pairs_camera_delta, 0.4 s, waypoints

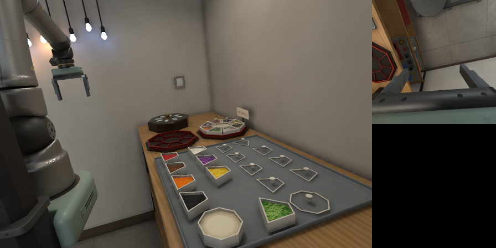R -495 -125 939, 12 96 26, -98 16 -11, 110. Camera 1208, -12 -96 -26

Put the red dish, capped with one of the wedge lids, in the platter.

position x=+99 y=-14 z=+5 rotation rx=+1.5 ry=+11.8 rz=+3.2
